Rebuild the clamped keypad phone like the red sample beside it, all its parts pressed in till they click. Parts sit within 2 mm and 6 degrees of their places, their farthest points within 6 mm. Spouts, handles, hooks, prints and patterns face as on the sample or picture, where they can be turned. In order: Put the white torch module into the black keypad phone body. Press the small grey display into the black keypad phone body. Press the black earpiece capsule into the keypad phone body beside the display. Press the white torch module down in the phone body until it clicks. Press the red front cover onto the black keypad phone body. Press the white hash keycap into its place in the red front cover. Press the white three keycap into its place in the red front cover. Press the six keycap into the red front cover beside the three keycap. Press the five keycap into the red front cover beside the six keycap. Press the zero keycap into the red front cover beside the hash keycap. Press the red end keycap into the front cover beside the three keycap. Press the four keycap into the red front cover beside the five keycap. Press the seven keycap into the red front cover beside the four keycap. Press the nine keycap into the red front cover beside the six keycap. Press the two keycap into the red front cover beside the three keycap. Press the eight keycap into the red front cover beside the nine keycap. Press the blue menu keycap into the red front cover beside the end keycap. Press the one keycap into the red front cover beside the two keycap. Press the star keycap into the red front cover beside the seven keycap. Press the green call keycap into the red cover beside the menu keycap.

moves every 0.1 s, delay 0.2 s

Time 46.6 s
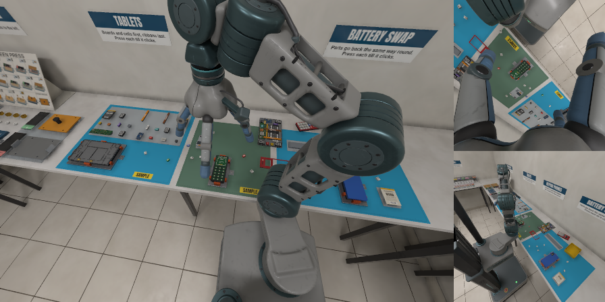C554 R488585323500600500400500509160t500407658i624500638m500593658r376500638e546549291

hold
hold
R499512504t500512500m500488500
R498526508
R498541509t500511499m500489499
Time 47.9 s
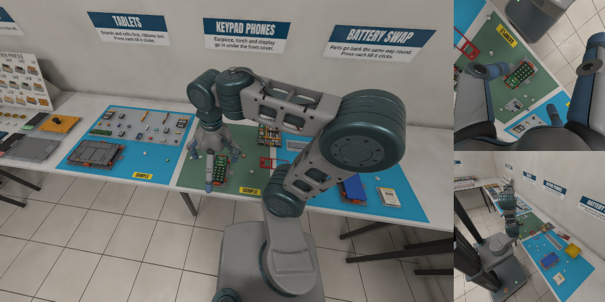C554 R486625330500600499400500509109t500438657i624500638m500565658r376500638e547548293

R494516526500482500500t500512494m500488500
R493519530500482500500t500512485m500488493
R493519530501482501500t500512476m500488484
R493518529501482501500t500512477m500487474
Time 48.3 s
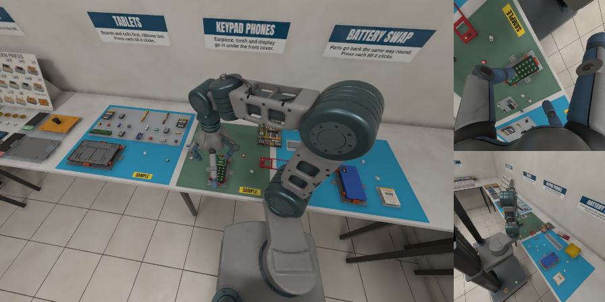C554 R484633339500600499401500488079t500453656i624500638m500551658r376500638e540548298

R493518529501482500500t500511485m500488476
R493519530501482500500t500510493m500489484
R493519530501482500500t500510498m500490493
R493519529501482500500t500513499m500491497
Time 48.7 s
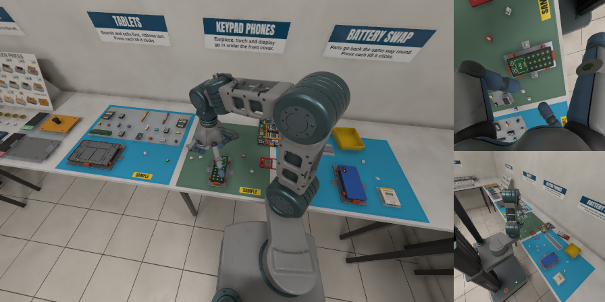C554 R481641352500600499408500462047t500469630i624500638m500535635r376500638e531549308

R493519530501482500500t500505500m500487499
R493518530501482501500t500505500
R493517529501482501500m500495500
R493512529501481500500t500502499m500499499
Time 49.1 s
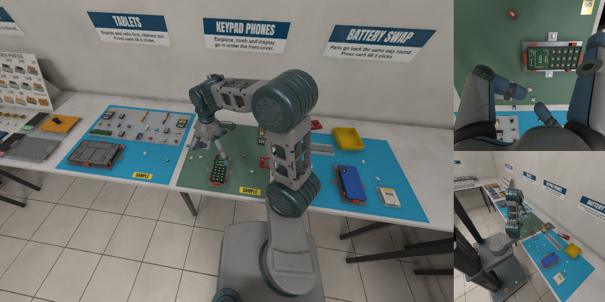C554 R478650365501600499422500438022t500482627i624500638m500523628r376500638e523554318

R492507529501481500500t500504497i497500503m500495496r503500503
R492503530501482500500t500501499i499500501m500498498r501500501
R493501529500482500500t500503498i496500503m500495497r504500503
R493503529500482500500t500499502i501500499m500501502r499500499
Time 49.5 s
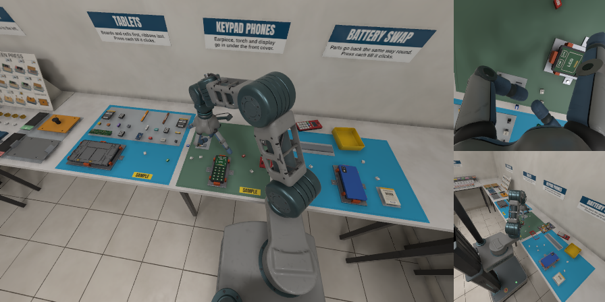C554 R475655377500600500442500419013t500484626i624500638m500517627r376500638e517561327

R493508529501482501500i502500498r498500498
R494514527501482501500
R494520522501483500500
R496530515501487500500
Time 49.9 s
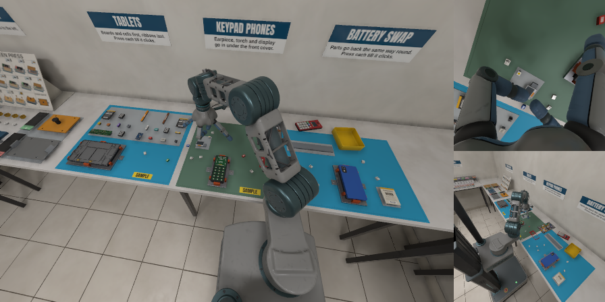C554 R471657390500600499466499406010t500485627i623500639m500515626r377500639e512568336

R498534509501492500500
R499523504501496500500
hold
hold
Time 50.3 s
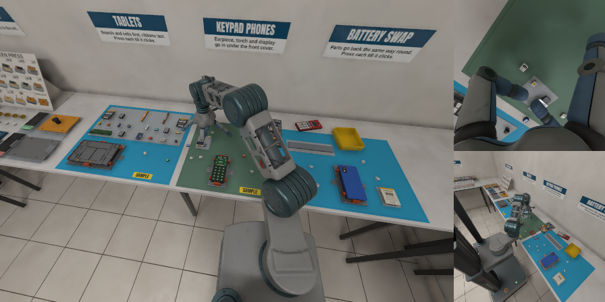C554 R470669397501600500485500401012t500485628i624500638m500516627r376500638e508577342

hold
R507506497
R512511495
R510510496500499501500
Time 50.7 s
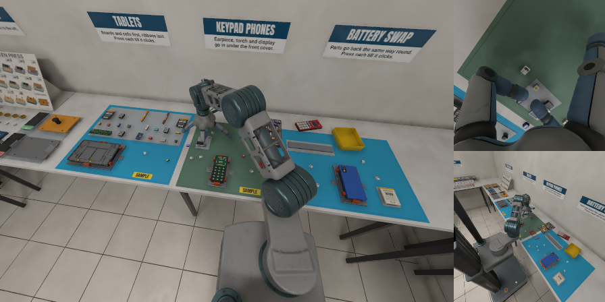C554 R469671397500600500487500401012t500485628i624500638m500516627r376500638e508578343

R503507499
hold
R500501500
hold
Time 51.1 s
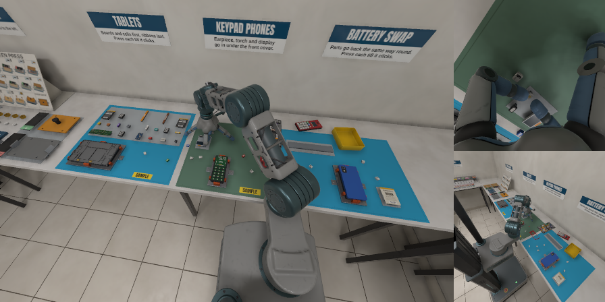C554 R473675396500600500488500401012t500485628i624500638m500516627r376500638e510577343

Rt500505500m500495500
hold
Rt500505500
Rt500505500m500495500
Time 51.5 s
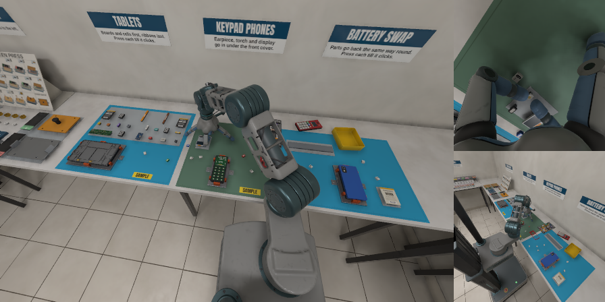C554 R473675396500600500488500401010t500486628i624500638m500515627r376500638e510578343

Rt500505500m500495501
Rt500500499m500499500
Rt500501498i497500503m500498497r503500503
Ri494500505r506500505
